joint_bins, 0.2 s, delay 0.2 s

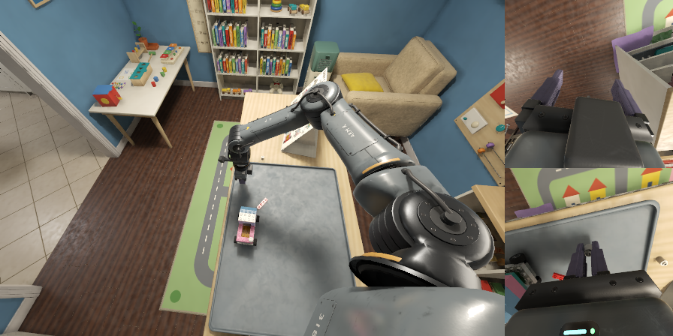R joints 82 50 -119 82 -54 -1 -85, 483 -380 54, 0 0 -100, 48 -87 0, 14. L joints -12 109 -51 105 -25 5 101, 207 611 97, 0 0 -100, 0 -100 0, 94. Torso joints 562. Base. Head -55 58. Camera 200 -57 831, 31 -44 -85, -82 -58 0

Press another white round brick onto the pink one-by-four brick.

142 130 135 171 108 121 189 1 128 128 128 128 128 128 128 255 128 128 128 128 128 128
